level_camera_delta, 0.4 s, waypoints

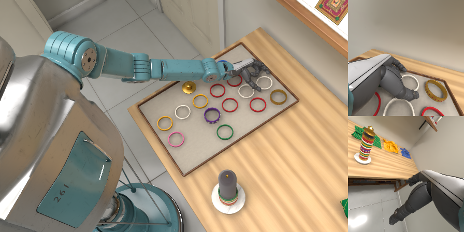R -98 814 -210, 0 100 0, 97 0 -24, 96, tips 15 -12 123, 21 106 124, 4 106 125. L 167 1091 709, 70 60 -39, -49 0 -87, 45, tips 15 -6 125, 15 -88 126, 6 -44 74. Base. Camera 1119, -14 87 47, 99 15 0

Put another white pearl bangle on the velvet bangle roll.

R500500500 L499514501500500500499t500499500i500500500m500500500
